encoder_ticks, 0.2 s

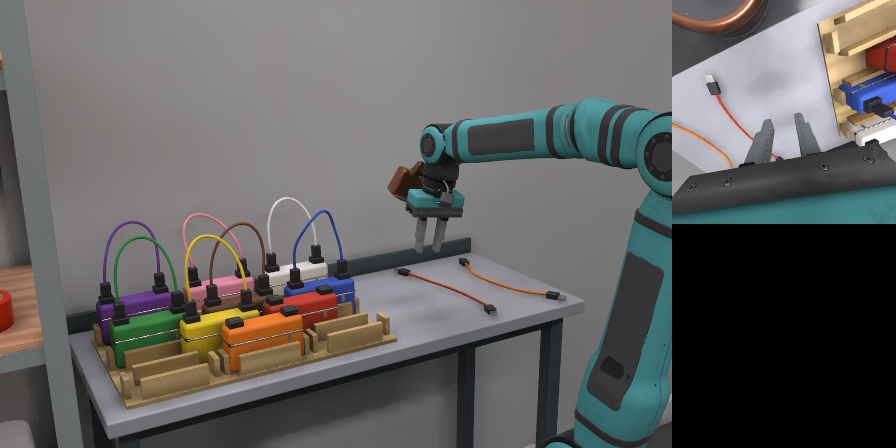R joints 15 -18 119 5 70 12, 495 -101 158, 17 3 -99, 47 87 11, 30. Base. Camera -441 1145 645, 67 -69 -27, -72 -69 -3
2222,1848,3399,2102,2845,2187,30,0,0,2048

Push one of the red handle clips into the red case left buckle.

2331,1926,3376,2108,3024,2127,30,0,0,2048
